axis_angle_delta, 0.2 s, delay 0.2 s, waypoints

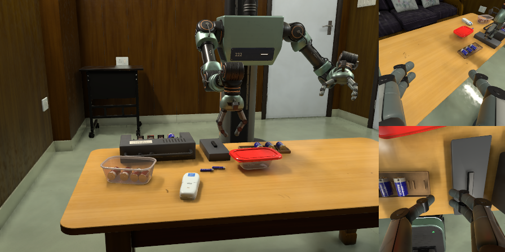R 613 -236 77, 0 0 -100, -4 -100 0, 27, tips 0 -23 145, 12 21 147, -12 21 146. L 541 237 203, 63 -53 -56, -64 -77 0, 106, tips 0 62 145, 12 -61 147, -12 -61 147. Base. Camera 1843 -576 420, -96 14 -24, 14 99 0

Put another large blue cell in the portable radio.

right position: 1.4 9.6 -1.2; rotation: 0.10 0.03 -0.99 1.4; gripper: 2.7; thumb: 0.0 0.1 0.0; index: 0.0 0.0 0.0; middle: 0.0 0.0 0.0
left position: 0.0 0.0 0.0; rotation: -0.93 -0.16 -0.33 0.1; gripper: 10.6; thumb: 0.0 0.0 0.0; index: 0.0 0.1 -0.1; middle: 0.0 0.0 0.0
base: 0.0 0.0 0.0
